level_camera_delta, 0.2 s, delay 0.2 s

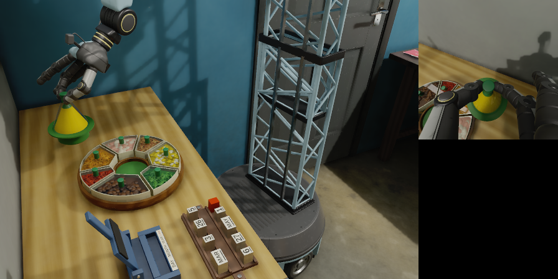R -419 481 943, -54 65 -54, -71 0 71, 14, tips 0 -20 175, 30 99 175, 0 18 177, -30 97 175. Camera 1525, 0 56 83, 100 0 0

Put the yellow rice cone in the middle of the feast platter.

R608478452500499500486t500519491i500500500m500470485r500498501
